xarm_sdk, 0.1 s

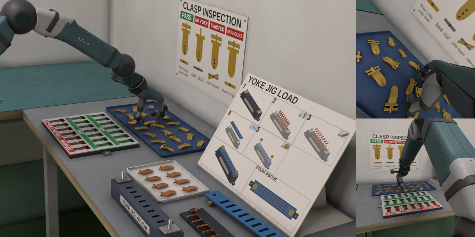R 339 -617 15, -2 0 -100, 42 -91 -1, 30, tips 16 15 109, 16 77 108, 6 44 74. Base. Camera -1359 -509 672, 93 -11 -35, -10 -99 6
arm.set_servo_cartesian([339.3, -616.8, 14.5, -179.5, 1.3, 24.9])
arm.set_gripper_position(267)
arm.move_thumb(15.8, 15.3, 109.0)
arm.move_index(16.0, 77.2, 108.5)
arm.move_middle(6.2, 43.6, 73.6)
base.move(0.0, 0.0, 0.0)

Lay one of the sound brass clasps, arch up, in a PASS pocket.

arm.set_servo_cartesian([339.6, -616.7, 13.7, -179.8, 1.3, 24.9])
arm.set_gripper_position(268)
arm.move_thumb(15.9, 15.3, 107.0)
arm.move_index(16.0, 78.2, 107.5)
arm.move_middle(6.2, 43.6, 75.0)
